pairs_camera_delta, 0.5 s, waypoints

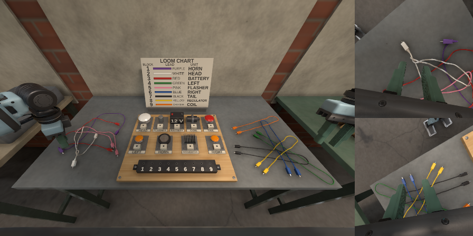R 466 71 368, -8 88 47, -96 -20 21, 30. L -469 98 490, -17 79 59, -63 -55 55, 28. Base. Head 0 45. Camera 542, 0 -71 -70

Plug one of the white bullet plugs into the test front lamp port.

R: position x=+0 y=+0 z=+0 | L: position x=+1 y=-4 z=+16 rotation rx=-4.2 ry=+14.6 rz=+29.7 | base forward=+0 left=+0 turn_left=+0.0
